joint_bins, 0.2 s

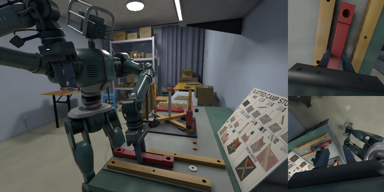R joints 115 68 -93 111 116 -100 -56, 377 -281 336, -6 18 -98, -97 -24 2, 43. L joints 83 -13 -118 52 -89 65 93, 512 -84 27, 15 7 -99, 41 -91 0, 36. Torso joints 425. Base. Camera 869 -444 375, -67 72 -19, 73 68 -3

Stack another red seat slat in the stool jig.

128 128 128 128 128 128 128 100 128 128 128 128 128 128 128 0 128 128 128 128
